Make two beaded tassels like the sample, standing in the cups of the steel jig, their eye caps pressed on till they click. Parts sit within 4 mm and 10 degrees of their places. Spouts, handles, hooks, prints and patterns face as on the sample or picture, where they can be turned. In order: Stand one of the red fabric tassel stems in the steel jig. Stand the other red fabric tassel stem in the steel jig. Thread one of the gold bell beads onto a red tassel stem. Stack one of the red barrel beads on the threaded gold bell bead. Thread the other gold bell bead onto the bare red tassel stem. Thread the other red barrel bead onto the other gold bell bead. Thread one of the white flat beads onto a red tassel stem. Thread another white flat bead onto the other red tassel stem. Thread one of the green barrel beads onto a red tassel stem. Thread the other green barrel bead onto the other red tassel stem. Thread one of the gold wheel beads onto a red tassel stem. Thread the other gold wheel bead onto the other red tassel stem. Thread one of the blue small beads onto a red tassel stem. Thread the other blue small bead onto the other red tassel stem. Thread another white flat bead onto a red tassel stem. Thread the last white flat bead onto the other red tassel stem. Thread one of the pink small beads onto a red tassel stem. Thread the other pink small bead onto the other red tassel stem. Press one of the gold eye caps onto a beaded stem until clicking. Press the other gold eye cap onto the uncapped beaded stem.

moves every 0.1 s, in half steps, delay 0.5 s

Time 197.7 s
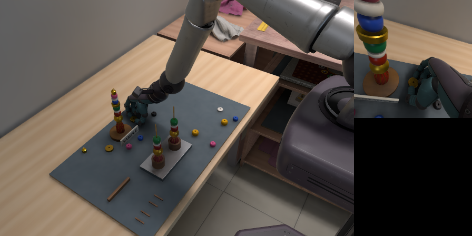C543 R459686443475594477434501575011t518528606i518564608m506544571r490540563l479539557e521557419

R505462496500510500500
R514428488500518500500m500500497l500501498
R523398480500524500500
R539378469500528500500m500501498r500501499l500501499
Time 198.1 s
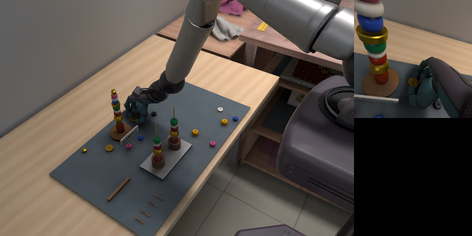C543 R459686443475594477434501575011t517528607i518564608m506544567r490540560l479539554e521557419

R553374460500530500500
R566378451500532500500
R575384443500532500500r500502499
R584394435500532500500
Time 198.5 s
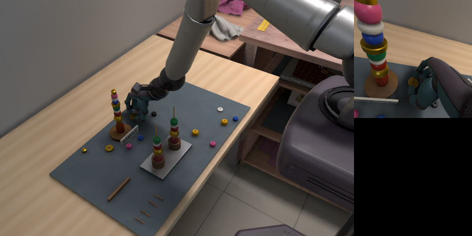C543 R460679443474594479439501579011t517528607i518564608m507544564r490540557l478541552e520547413

R592404429500532500500e528404376
R598416424500534500500
R602428420500536500500
R601452418500540500500
